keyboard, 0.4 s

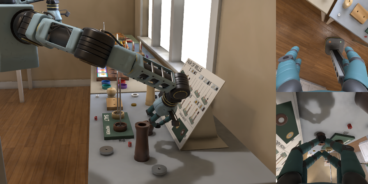R 75 442 1029, -27 77 58, -90 0 -43, 12, tips 19 -14 130, 19 14 131, -19 7 128, -19 -7 128. L -438 200 1566, 0 100 0, 62 0 -79, 112, tips 19 66 131, 19 -66 131, -19 -66 131, -19 66 131. Base. Camera 542, 0 31 95, 100 -1 0

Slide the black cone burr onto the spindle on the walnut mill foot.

R> a31 r64 w50 q5 x12
